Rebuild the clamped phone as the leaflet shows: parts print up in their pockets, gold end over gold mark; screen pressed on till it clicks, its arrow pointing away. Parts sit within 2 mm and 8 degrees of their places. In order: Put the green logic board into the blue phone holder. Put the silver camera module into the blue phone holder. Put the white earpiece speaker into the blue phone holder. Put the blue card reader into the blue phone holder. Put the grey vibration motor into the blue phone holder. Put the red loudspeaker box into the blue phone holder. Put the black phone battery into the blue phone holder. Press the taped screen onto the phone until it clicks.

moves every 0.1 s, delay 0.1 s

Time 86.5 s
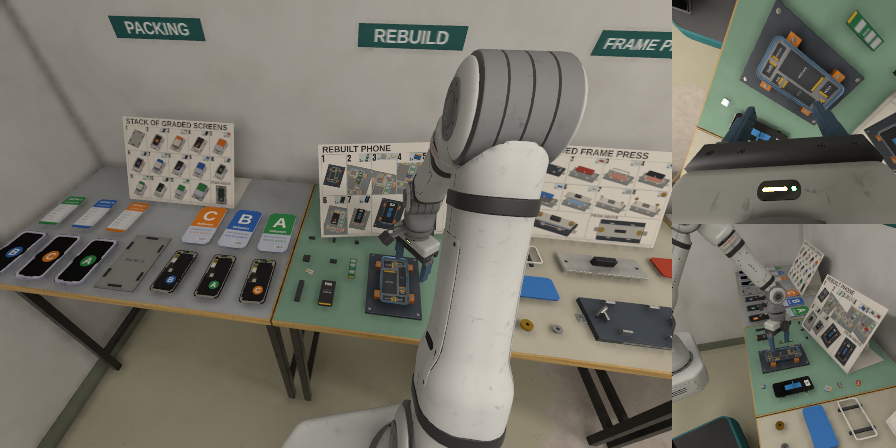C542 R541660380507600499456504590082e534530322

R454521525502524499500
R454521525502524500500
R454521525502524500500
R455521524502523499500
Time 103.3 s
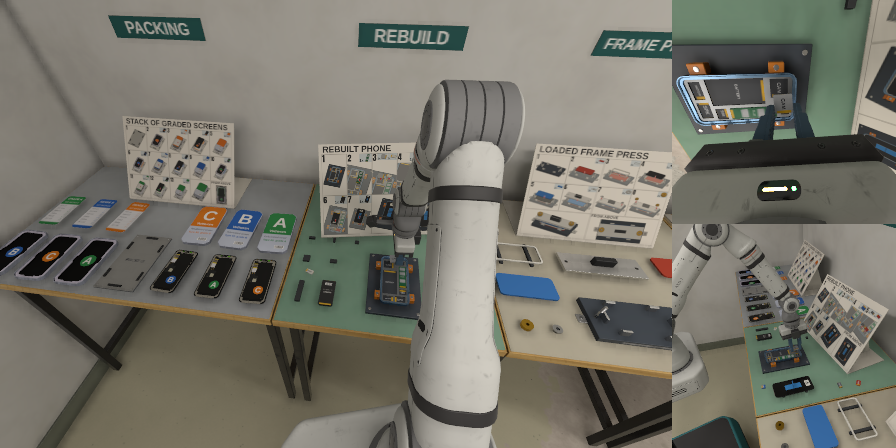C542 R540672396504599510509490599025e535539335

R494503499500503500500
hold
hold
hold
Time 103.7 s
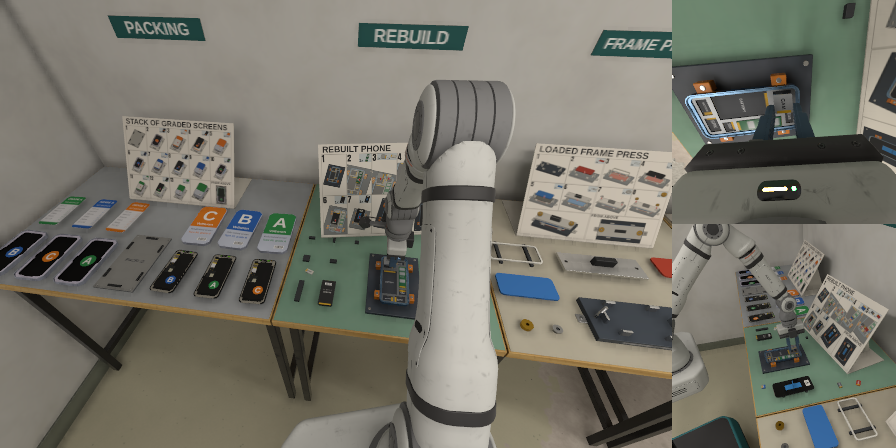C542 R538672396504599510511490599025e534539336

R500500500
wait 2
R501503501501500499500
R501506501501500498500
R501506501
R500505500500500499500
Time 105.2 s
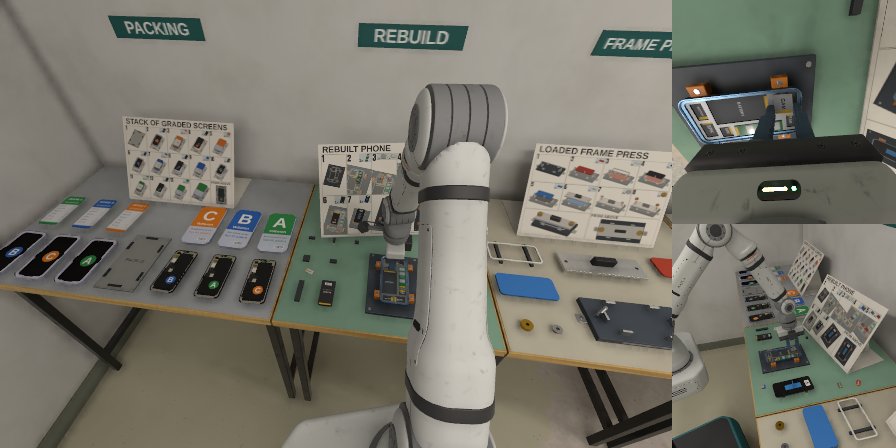C542 R538676396506599511511489599025e533541337

R500500500500500500505
hold
hold
hold
R500497500
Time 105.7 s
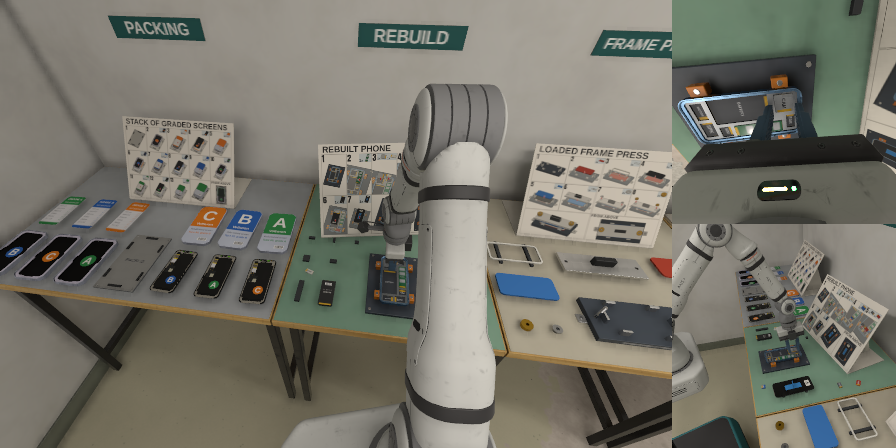C542 R538676396506599511511489599030e533541337

R500493500
R500492500
R500494499
R500496500
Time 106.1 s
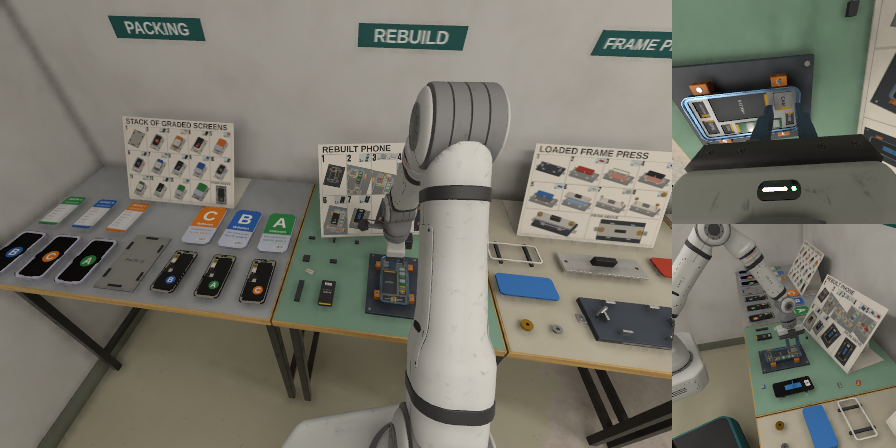C542 R538674396506599511511489599030e533540336

hold
hold
hold
R494498500499501500491
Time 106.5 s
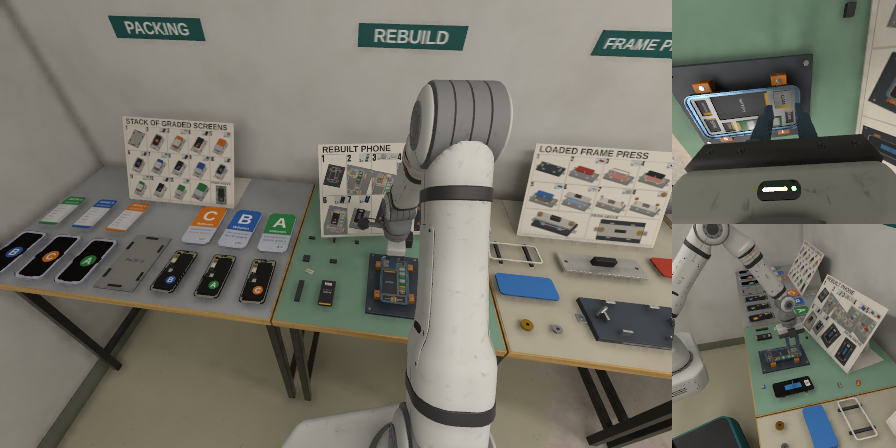C542 R538673396506599511511489599030e533539336

R485497500499503499500
R470498499497505498500
R457501499496508497500
R449503499495509496500
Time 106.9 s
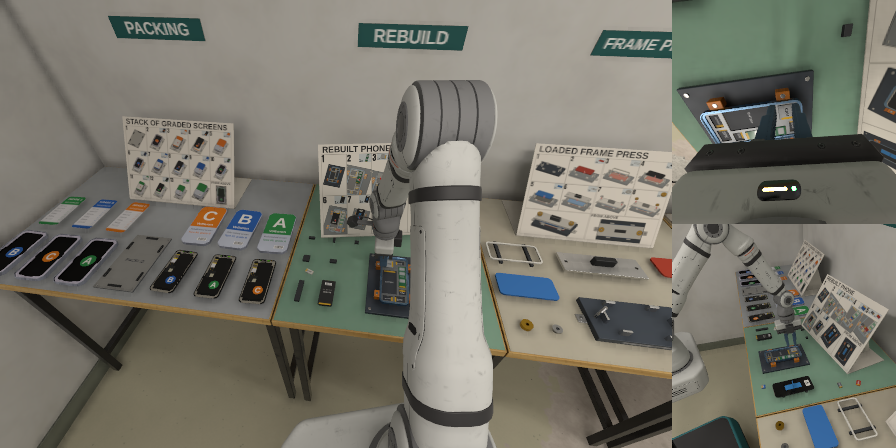C542 R529672395509599507516491598021e529539336

R446502499495509496500
R446502498495509496500
R446502499496510496500
R446503499496510496500
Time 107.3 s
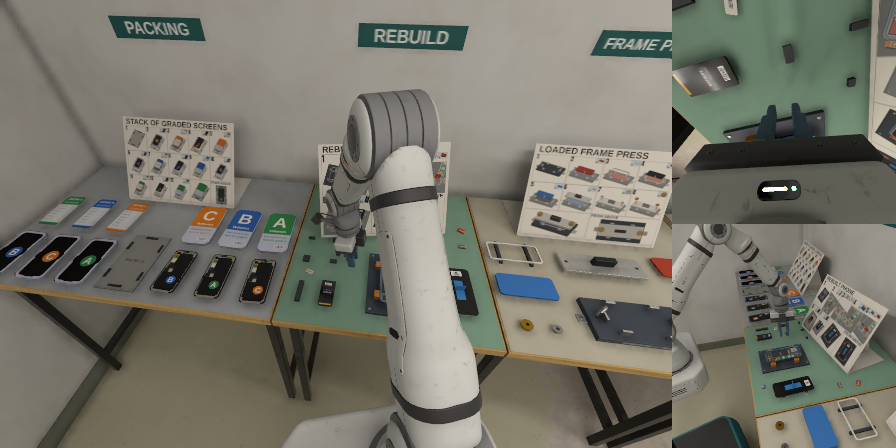C542 R503673395517599498531497595021e511545339

R446503499496510496500
R448503499496509496500
R452504499496508496500
R466506499497506498500
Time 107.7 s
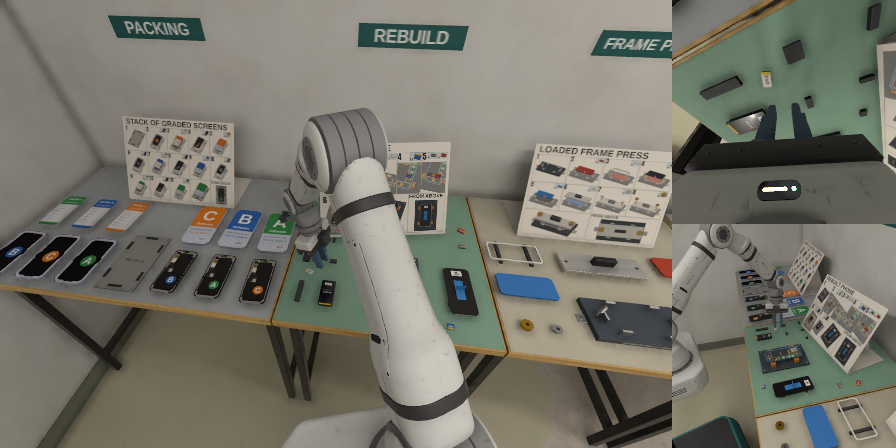C542 R481674394522597490544499590021e498553341

R481508499499503499500
R493505500
R498502499500500500500
hold
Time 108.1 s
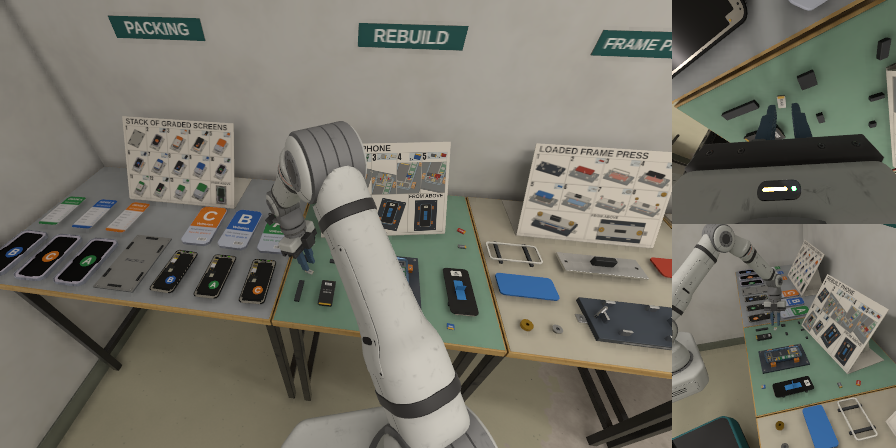C542 R476677393523597488546500589021e494556342

R500500500
hold
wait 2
R499506498
R499512497
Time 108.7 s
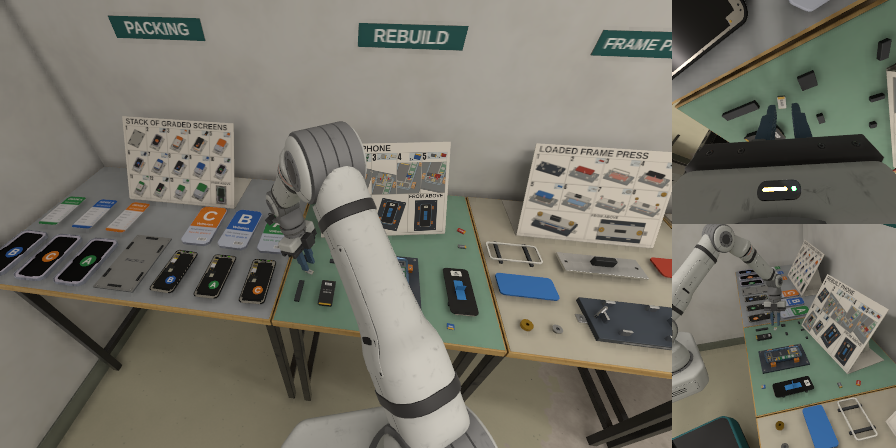C542 R476677394523597488546500589021e494556342

R499513498
R500509499
hold
R500501500
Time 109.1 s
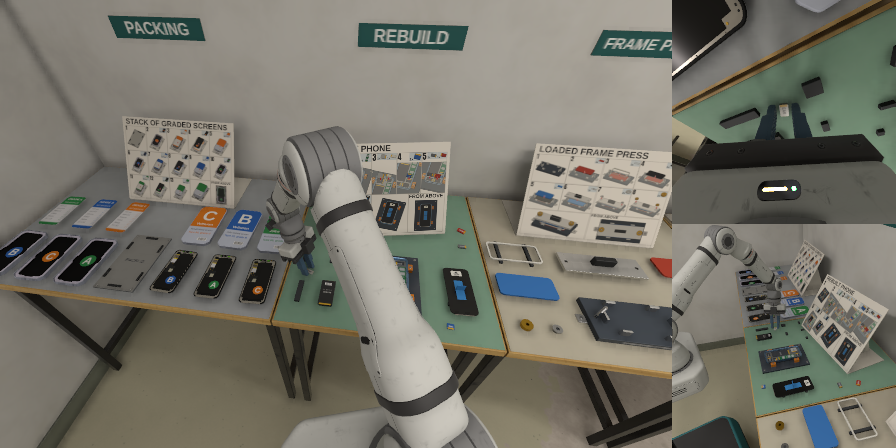C542 R476682393523597488546500589021e493558343

hold
R500500500
R500500500500500500488
hold
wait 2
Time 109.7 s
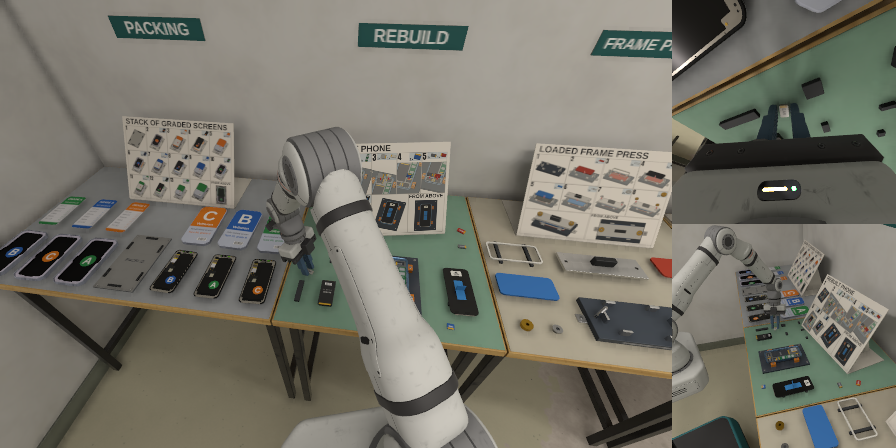C542 R476682393523597488546500589013e493559344

R500498500
R500492500
R503485500
R517481500501498502500
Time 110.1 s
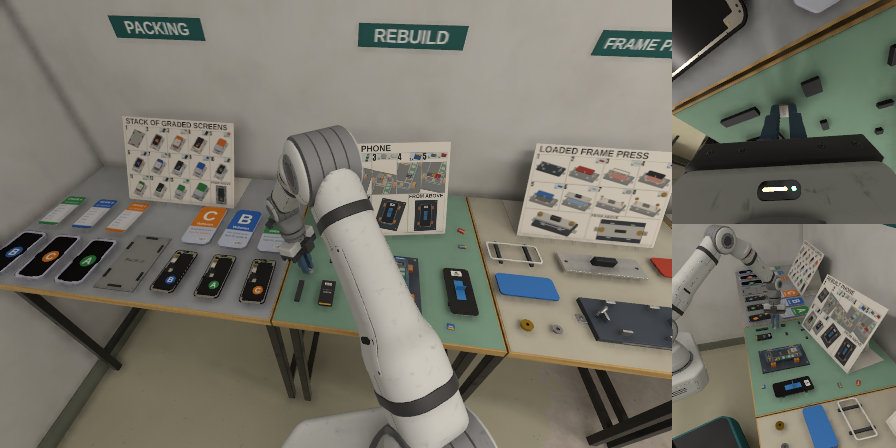C542 R476679393523597488546500589012e494557342

R534482501502496503500
R546487502503494504500
R552493502503492504500
R554496503503492504500
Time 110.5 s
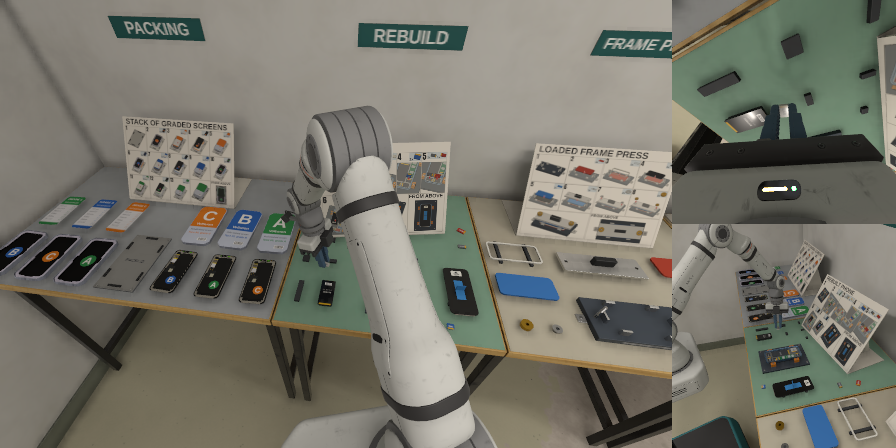C542 R494673394518598493539499592012e505548340

R554496503504492504500
R554496502504492504500
R554497502504492503500
R554497502504493503500
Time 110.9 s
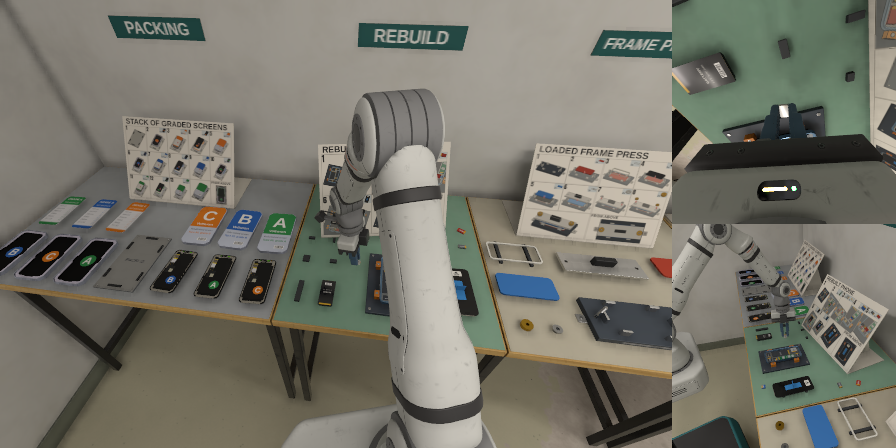C542 R517672396513599501528496596012e520542338

R554497502505493503500
R553496502505492503500
R548498502504493502500
R534502502503495502500
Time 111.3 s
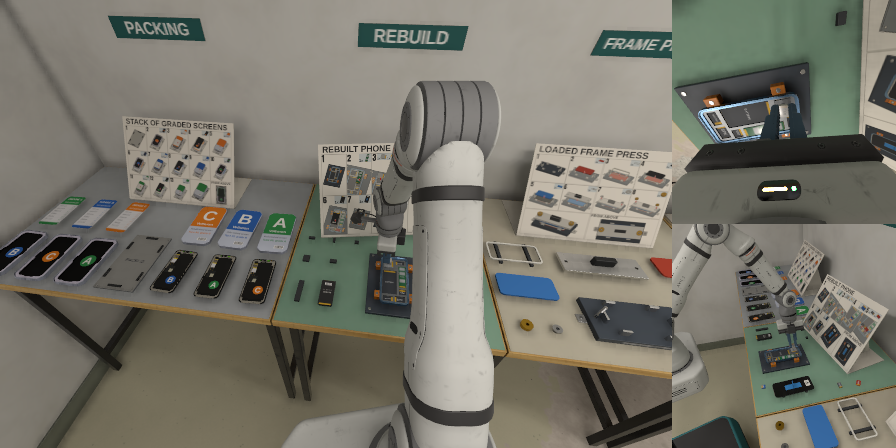C542 R538671397507599508518491598012e533539336

R520505501502497501500
R509504500
hold
hold
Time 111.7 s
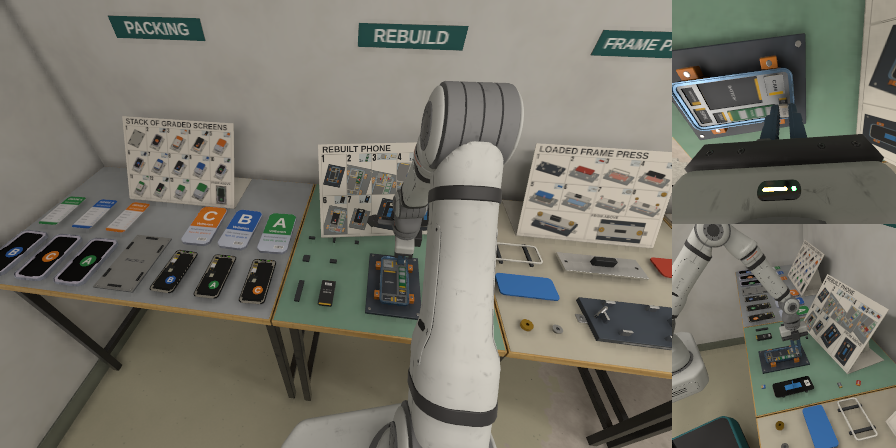C542 R544672397506599510515489598012e537540336

hold
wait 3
R499502501
R498505502
R499506502
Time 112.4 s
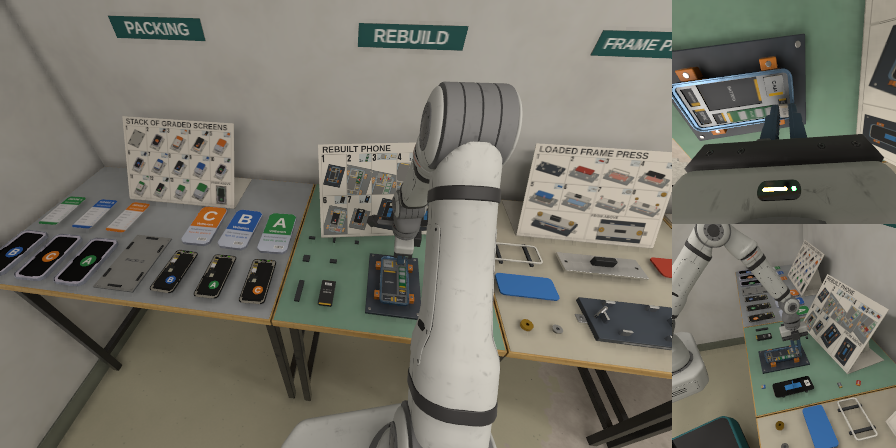C542 R543673398506599510515489598012e536541337

R500505501
R501504499
hold
R501501499
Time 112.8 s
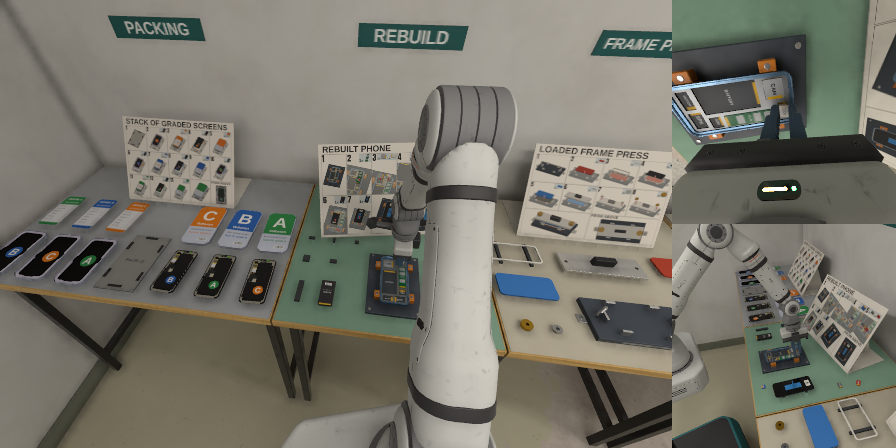C542 R544675398506599510515489598012e536542338

R501501499
hold
R500500499
hold
hold
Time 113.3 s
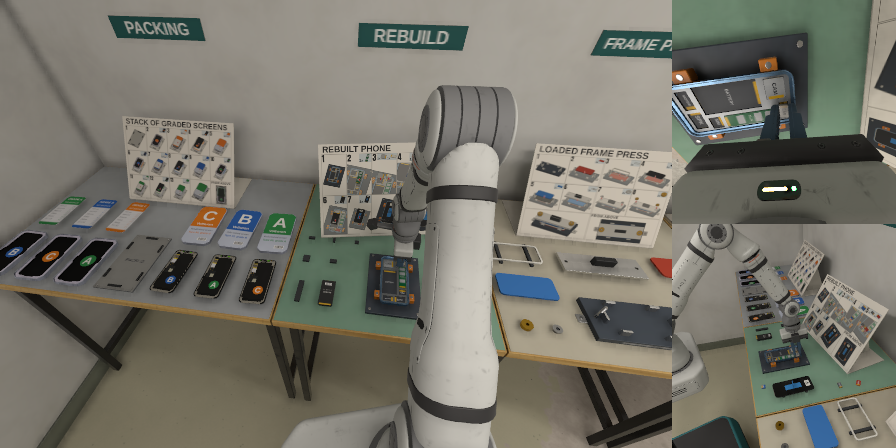C542 R544675397506599510515489598012e537542338

R500499500500500500505
hold
hold
hold
hold
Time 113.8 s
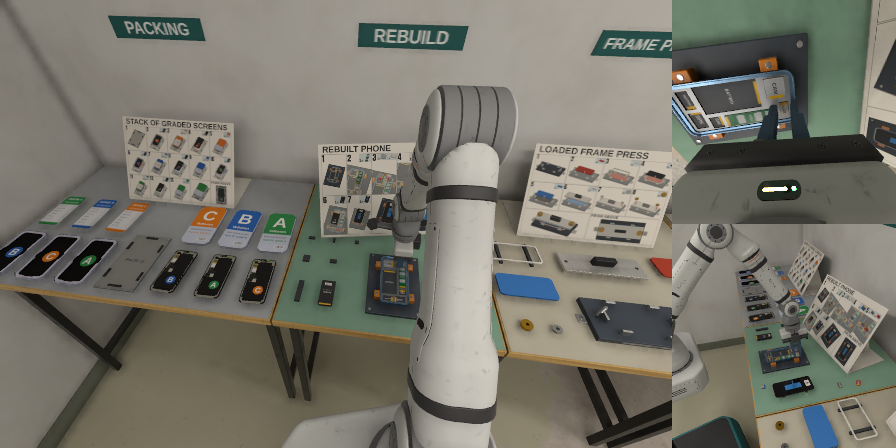C542 R544675397506599510515489598017e537542338

R500497500
R500493500
R500492499
R500494499
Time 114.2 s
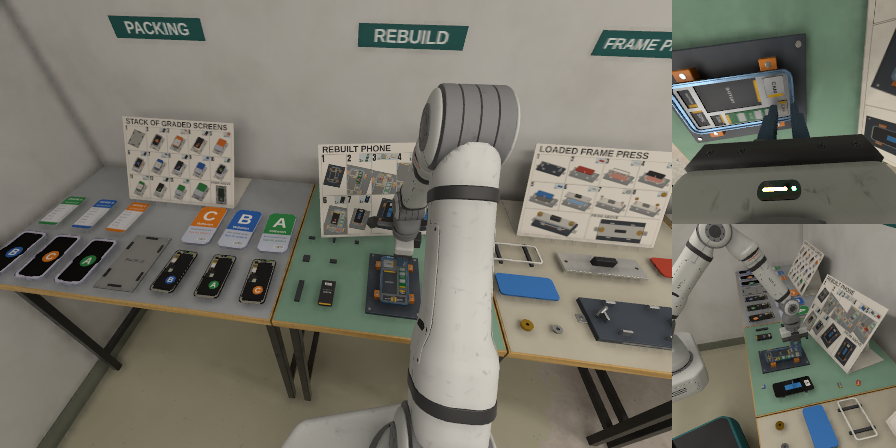C542 R544673397506599510515489598017e537540337

R500497500
hold
hold
hold
R504498493500500499507
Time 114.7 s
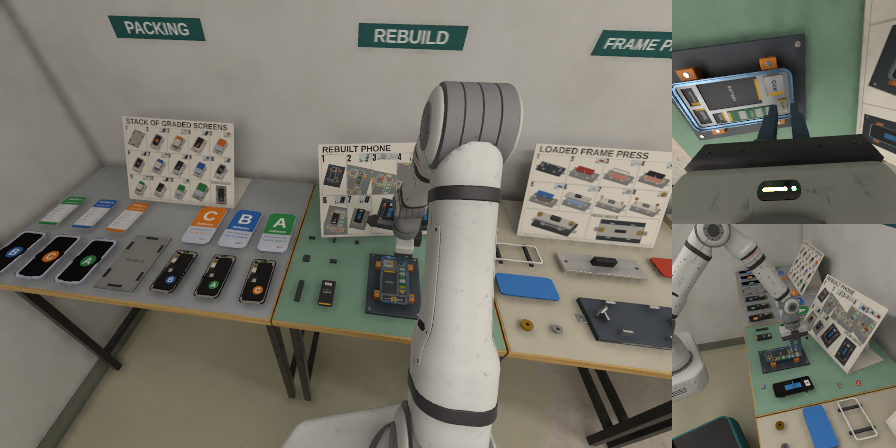C542 R544672397506599510515489598017e536540336

R509497485499500499500
R516498471498501498500
R523501459496502498500
R527502451496503497500
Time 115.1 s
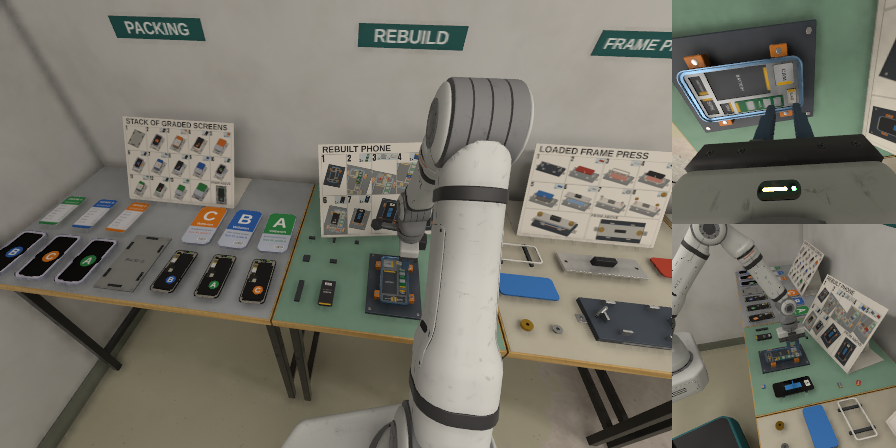C542 R549672389509599508516491598024e539536331

R529503449496503497500
R528503449496502497500
R528503449495502497500
R528503450495502496500
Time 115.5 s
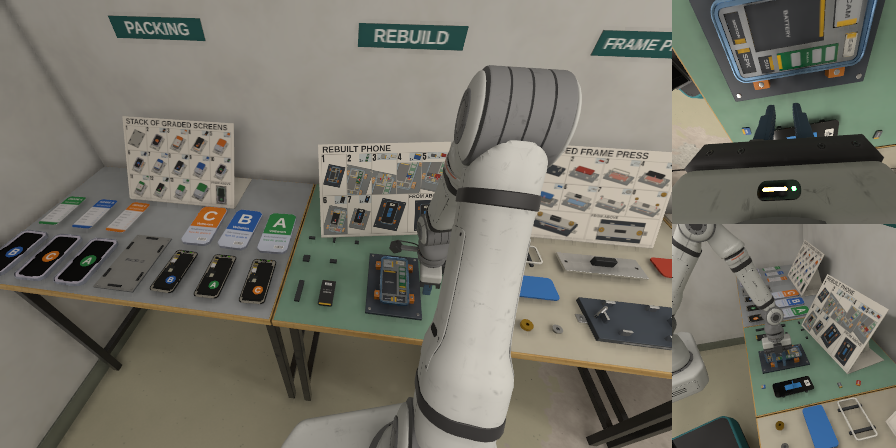C542 R560673370512599503519495598024e544533326

R526504453496502496500
R519507467497502498500
R511509481498501499500
R505507493
